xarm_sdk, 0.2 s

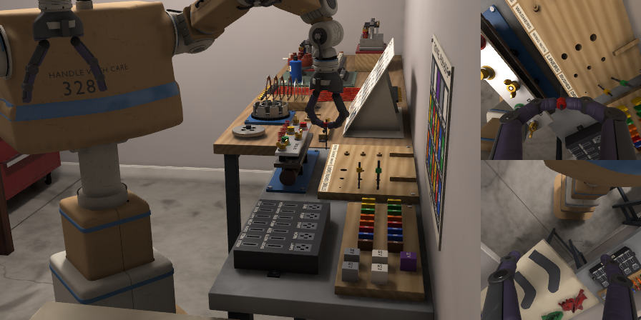R 278 -153 1175, 0 0 -100, 0 100 0, 126, tips 0 -74 146, 0 74 147. L 304 490 985, 0 0 -100, 98 21 1, 8, tips 0 14 130, 0 -11 130. Base. Camera 1426 -536 1403, -79 53 -31, 57 82 -3
right.set_servo_cartesian([277.9, -153.2, 1175.4, -179.9, -0.1, -179.9])
right.set_gripper_position(850)
right.move_thumb(0.0, -74.4, 146.1)
right.move_index(0.0, 73.7, 146.7)
left.set_servo_cartesian([303.9, 490.1, 985.3, 179.7, -0.2, 102.4])
left.set_gripper_position(56)
left.move_thumb(0.0, 13.6, 129.5)
left.move_index(0.0, -11.3, 130.2)
base.move(0.0, 0.0, 0.0)

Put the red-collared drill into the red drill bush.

right.set_servo_cartesian([278.1, -153.2, 1175.4, -179.9, -0.1, -179.9])
right.move_index(0.0, 73.6, 146.8)
left.set_servo_cartesian([249.4, 510.6, 999.7, 180.2, -0.2, 102.4])
left.set_gripper_position(0)
left.move_thumb(0.0, 6.7, 126.2)
left.move_index(0.0, -1.1, 124.5)
